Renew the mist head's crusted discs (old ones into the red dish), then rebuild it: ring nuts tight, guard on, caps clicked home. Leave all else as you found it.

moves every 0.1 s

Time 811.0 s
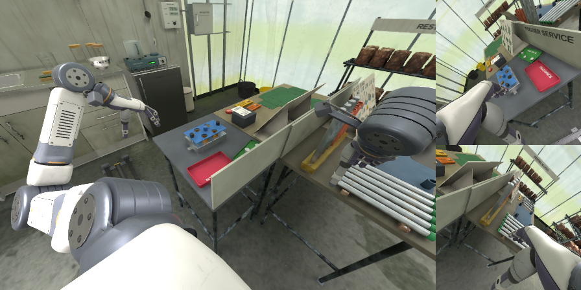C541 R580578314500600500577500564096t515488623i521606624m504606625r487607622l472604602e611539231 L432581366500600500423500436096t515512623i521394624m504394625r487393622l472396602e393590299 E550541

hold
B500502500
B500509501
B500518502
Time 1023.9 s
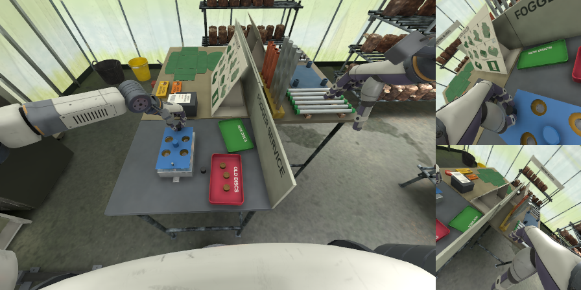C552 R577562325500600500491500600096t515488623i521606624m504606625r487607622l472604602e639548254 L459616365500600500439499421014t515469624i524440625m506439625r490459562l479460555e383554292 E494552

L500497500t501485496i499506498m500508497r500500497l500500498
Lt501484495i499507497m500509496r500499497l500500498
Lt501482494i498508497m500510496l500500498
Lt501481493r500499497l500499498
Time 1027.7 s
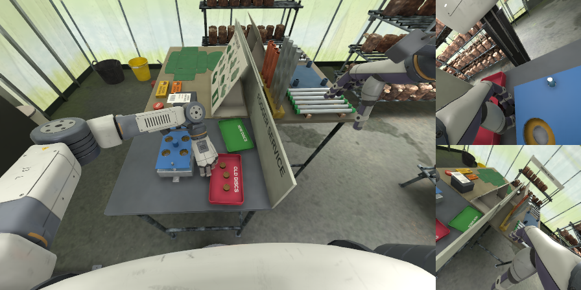C552 R577561325500600500491500600096t515488623i521606624m504606625r487607622l472604602e639548254 L485634324500600500462500593019t515470624i524435625m506437625r490460566l479461560e413571307 E494552

Lt500496500i500504500m500505500
Lt500501500m501500500
Li500504501
Li499504500m500499499
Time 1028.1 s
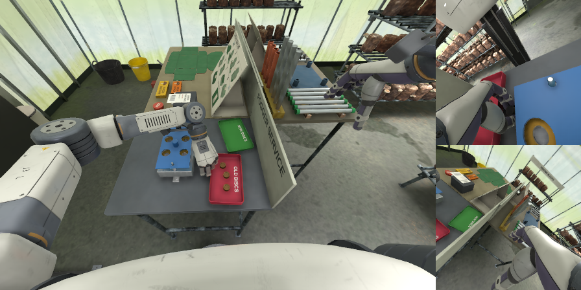C552 R577561325500600500491500600096t515488623i521606624m504606625r487607622l472604602e639548254 L485634324500600500462500593018t515471625i524439626m507438626r490460566l479461560e413571308 E494552

Lt500498500i499501500m500501500
Lt500491498i499502499m499504499r500500499l500500499
L500494500500498500500t501486496i499504498m499506498r500500497l500500497
L500487500500495500500l501500497
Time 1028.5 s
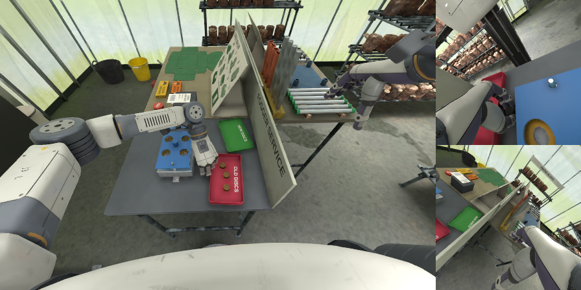C552 R577561325500600500491500600096t515488623i521606624m504606625r487607622l472604602e638548254 L485633324500600500460500592015t515469624i524439625m506439625r490460564l479461558e412571307 E494552

L499478500500487500500t501489497i499505498r500500497
L498472500500478500500i499506498m500506497r500500497l501499498e477486493
L496469500500468500500l500500498e467483487
L495469500500460500500r500500497l500500498e460482481
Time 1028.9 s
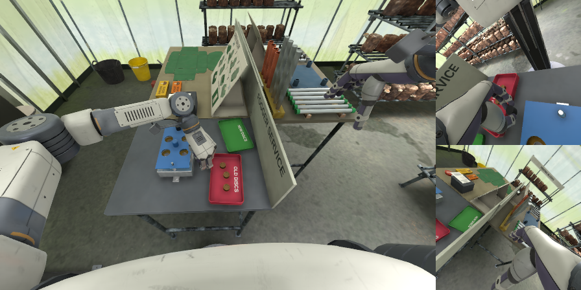C552 R577561325500600500491500600096t515488623i521606624m504606625r487607622l472604602e638548254 L484622324499600500431500573014t515468624i524440625m506439625r491460561l479460555e404566305 E494552

L493469499500455499500r499500497l500500498e458481477
L491469498500454499500l500499498
L487471498500454500500t500488497i499506498m500506498r500499497l500499498
L483474498500454500500t501486496i499507498m500507498r500499498l500499498
